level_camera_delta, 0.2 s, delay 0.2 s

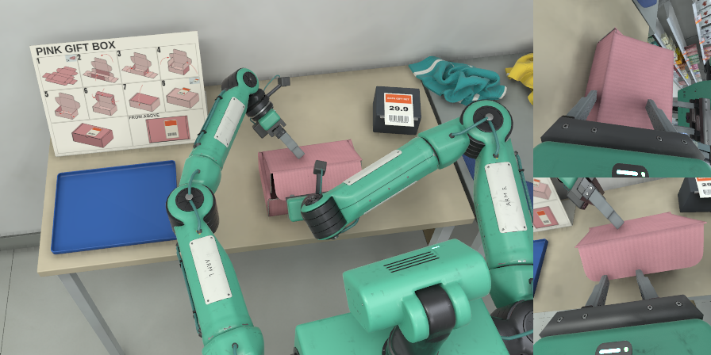R 76 1162 772, -11 71 69, 99 0 16, 50. L 56 1182 934, 64 64 -42, 13 -63 -77, 91. Base. Camera 1286, -1 81 58, 100 1 0

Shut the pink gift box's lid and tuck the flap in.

R496523534501501500499 L501501497499501500499 B500500500
